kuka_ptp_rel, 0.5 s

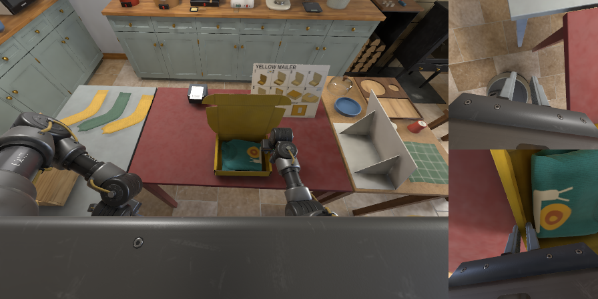R joints 14 -1 -5 81 5 -83 1, 545 -232 61, 21 0 -98, 2 100 0, 13. L joints 65 36 -138 135 -78 -61 86, 217 361 130, 11 23 -97, 91 -42 0, 30. Torso joints 945. Base. Head 0 60. Camera 117 0 824, 50 0 -87, 0 -100 0

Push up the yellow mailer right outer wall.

R: PTP_REL {A1 1.35, A2 -0.65, A3 -9.05, A4 -1.77, A5 4.09, A6 0.14, A7 5.02}
R: GRIP(10.3)
